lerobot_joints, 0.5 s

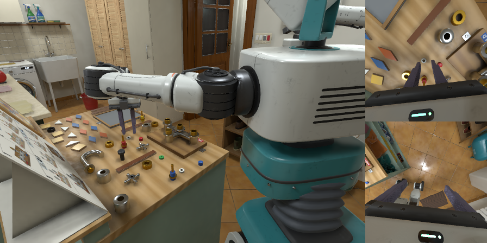R joints 128 50 -102 111 -61 97 -120, 384 -216 260, 0 0 -100, 0 -100 0, 128. L joints 93 62 -103 70 95 -82 4, 507 484 44, -1 0 -100, -6 -100 0, 36. Torso joints 367. Base. Camera -369 389 481, 89 -16 -42, -18 -98 -2
{"right_j1.pos": 128.1, "right_j2.pos": 49.9, "right_j3.pos": -102.4, "right_j4.pos": 111.0, "right_j5.pos": -61.4, "right_j6.pos": 97.4, "right_j7.pos": -119.6, "right_grip.pos": 100, "left_j1.pos": 93.4, "left_j2.pos": 61.7, "left_j3.pos": -102.8, "left_j4.pos": 70.1, "left_j5.pos": 95.2, "left_j6.pos": -82.1, "left_j7.pos": 4.3, "left_grip.pos": 28, "t1.pos": 366.6, "forward.pos": 0.0, "left.pos": 0.0, "turn_left.pos": 0.0}

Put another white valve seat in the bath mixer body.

{"right_j1.pos": 128.0, "right_j2.pos": 49.8, "right_j3.pos": -102.4, "right_j4.pos": 111.0, "right_j5.pos": -61.4, "right_j6.pos": 97.4, "right_j7.pos": -119.6, "right_grip.pos": 100, "left_j1.pos": 91.5, "left_j2.pos": 61.2, "left_j3.pos": -102.7, "left_j4.pos": 67.9, "left_j5.pos": 94.9, "left_j6.pos": -79.7, "left_j7.pos": 4.1, "left_grip.pos": 28, "t1.pos": 366.6, "forward.pos": 0.0, "left.pos": 0.1, "turn_left.pos": 0.0}
